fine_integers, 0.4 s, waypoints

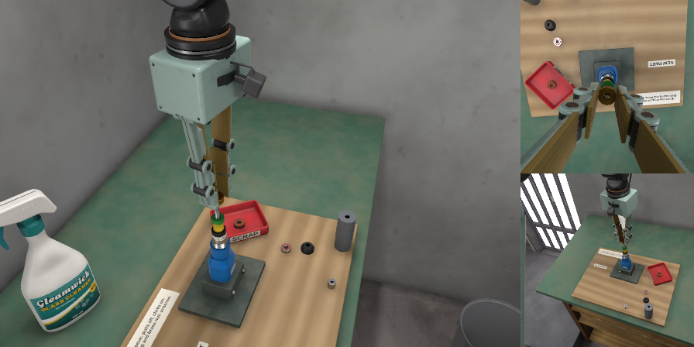R 795 -19 281, 0 0 -100, 20 98 0, 25. Camera 555 454 727, 25 -74 -62, -95 -32 0
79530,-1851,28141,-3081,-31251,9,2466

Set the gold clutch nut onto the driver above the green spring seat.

79521,-1847,25676,-3087,-31304,50,0
